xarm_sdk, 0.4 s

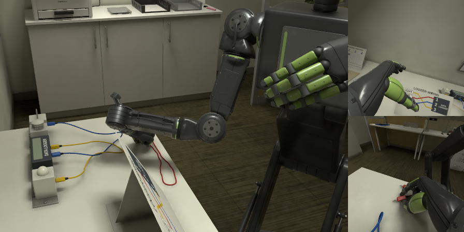R 182 -521 14, -27 -42 -86, -83 56 -2, 0, tips 15 39 123, 27 58 126, 7 44 68, -10 40 61, -21 39 55. L 528 74 492, 4 -76 -64, -98 9 -17, 96, tips 15 12 123, 21 -106 124, 4 -106 125, -13 -107 122, -28 -104 102. Base. Camera 1120 249 719, -75 -49 -45, -56 83 2
right.set_servo_cartesian([182.1, -521.3, 13.7, -178.9, -30.2, -124.9])
right.set_gripper_position(0)
right.move_thumb(15.3, 39.0, 123.3)
right.move_index(27.1, 57.5, 125.8)
right.move_middle(6.7, 43.9, 68.2)
right.move_ring(-10.0, 39.9, 60.9)
right.move_little(-20.7, 39.5, 54.8)
left.set_servo_cartesian([527.7, 74.0, 492.4, -165.6, -48.3, -105.8])
left.set_gripper_position(850)
left.move_thumb(15.0, 12.0, 123.1)
left.move_index(21.1, -105.6, 124.2)
left.move_middle(4.0, -106.2, 125.3)
left.move_ring(-12.6, -106.9, 121.5)
left.move_little(-28.1, -104.4, 102.2)
base.move(0.0, 0.0, 0.0)

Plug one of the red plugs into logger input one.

right.set_servo_cartesian([181.4, -520.0, 9.8, -179.2, -29.9, -124.7])
right.move_thumb(21.0, 56.9, 116.4)
right.move_index(20.2, 34.5, 114.8)
right.move_middle(6.7, 43.9, 64.2)
right.move_ring(-9.9, 41.0, 57.1)
right.move_little(-20.9, 39.7, 52.0)
left.set_servo_cartesian([527.4, 74.2, 492.4, -165.6, -48.3, -105.8])
base.move(0.1, 0.0, 0.0)
